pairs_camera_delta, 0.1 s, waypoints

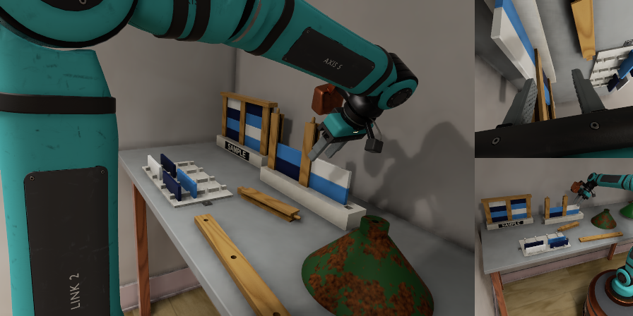R 203 -10 759, -36 60 71, -84 13 -53, 47. Base. Camera 371, 5 -95 -30

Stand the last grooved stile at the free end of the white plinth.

position x=-46 y=+38 z=-11 rotation rx=+0.7 ry=-1.8 rz=+0.2 grip=+13 | base forward=+0 left=+0 turn_left=+0.0
